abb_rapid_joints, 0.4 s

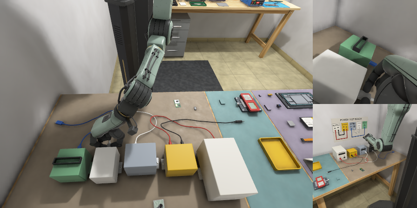R joints 70 11 77 -35 -69 87, 185 -567 25, 13 -18 -97, -82 -57 0, 2, tips 21 40 128, 25 70 131, 8 54 75, -13 52 68. Torso joints 729. Base. Camera 453 -672 564, -33 56 -76, 84 54 3
MoveAbsJ [69.6,11.3,77.5,-34.7,-69.5,87.0], vmax, fine, tool0;
g_MoveTo 2.4;
Set_thumb [20.7,40.3,128.1];
Set_index [25.3,69.9,131.1];
Set_middle [7.9,53.8,75.4];
Set_ring [-13.4,52.2,67.6];
Set_torso [729.4];
Set_base [0.0,0.0,0.0];

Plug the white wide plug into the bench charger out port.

MoveAbsJ [69.0,12.9,75.3,-35.1,-69.7,88.2], vmax, fine, tool0;
g_MoveTo 0.0;
Set_thumb [25.4,59.2,118.3];
Set_index [28.1,49.7,118.8];
Set_middle [7.8,53.8,76.1];
Set_ring [-13.4,52.2,67.7];
Set_base [0.0,0.2,0.0];
